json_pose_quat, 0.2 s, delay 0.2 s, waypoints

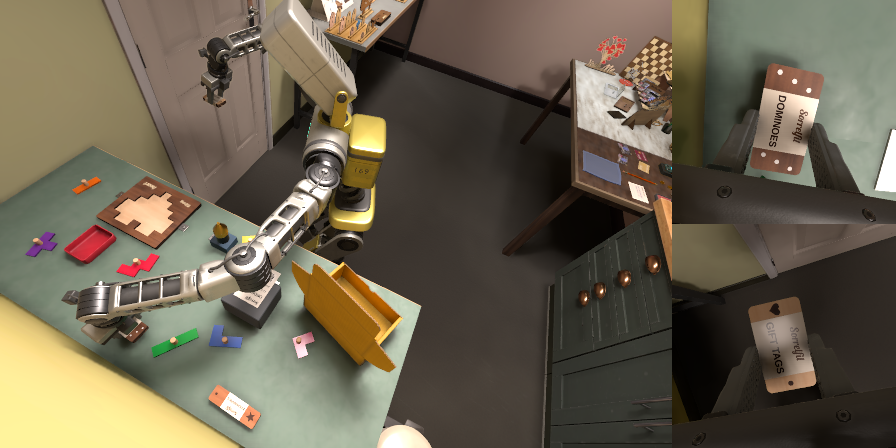R 516 -265 139, 29 -12 -95, -40 -92 0, 44. L 471 589 47, 19 -9 -98, -42 -91 0, 46. Base. Camera 25 785 875, -4 -59 -81, -99 -10 12
{"right": {"position": [0.516, -0.265, 0.139], "rotation": [0.032, 0.967, -0.202, 0.154], "gripper": 0.044}, "left": {"position": [0.471, 0.589, 0.047], "rotation": [0.023, 0.971, -0.214, 0.104], "gripper": 0.046}, "base": [0.000, 0.000, 0.000]}

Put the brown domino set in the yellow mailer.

{"right": {"position": [0.483, -0.161, 0.143], "rotation": [0.030, 0.966, -0.204, 0.153], "gripper": 0.039}, "left": {"position": [0.469, 0.553, 0.135], "rotation": [0.023, 0.972, -0.211, 0.103], "gripper": 0.041}}
